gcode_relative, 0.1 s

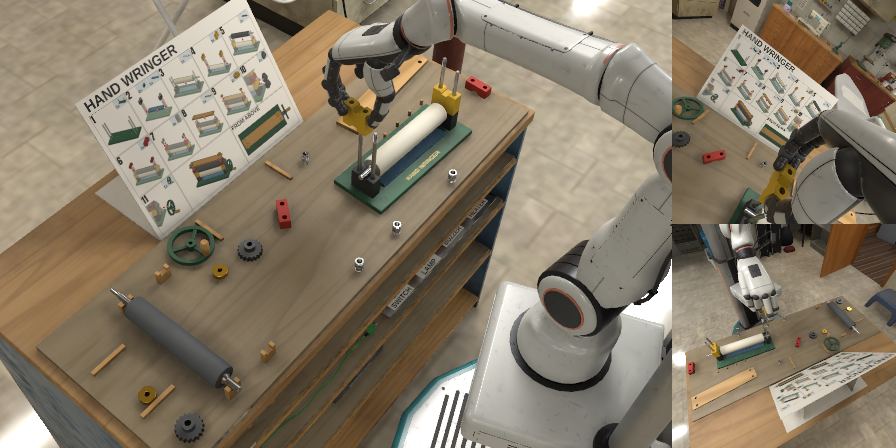R 495 -197 254, 0 1 -100, 94 -34 0, 42, tips 22 35 176, 33 92 176, 8 105 178, -14 61 79, -31 59 72. Camera 212 754 1172, 20 -59 -78, -94 -33 1

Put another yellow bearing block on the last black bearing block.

G91 G1 X-3.1 Y-5.3 Z-5.6 A0.0 B0.1 C-0.2 S27.2
